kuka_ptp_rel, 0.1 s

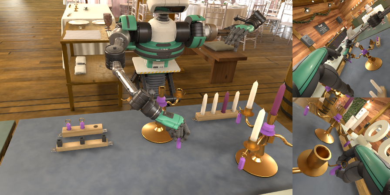R joints 90 22 -88 36 137 -53 -71, 716 -101 138, 14 27 -95, 43 85 31, 11, tips 15 33 124, 24 59 126, 6 59 125, -10 43 56, -22 41 51. L joints 127 105 -90 124 141 -62 -40, 382 263 392, 25 -44 -87, -43 75 -50, 96, tips 15 12 123, 21 -106 124, 4 -106 125, -13 -107 122, -28 -104 102. Torso joints 208. Base. Camera 1386 -409 716, -85 21 -49, 22 97 4

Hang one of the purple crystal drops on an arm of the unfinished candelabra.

R: PTP_REL {A1 -0.08, A2 -0.68, A3 0.60, A4 -1.71, A5 0.21, A6 -2.12, A7 -2.01}
R: GRIP(0.0)
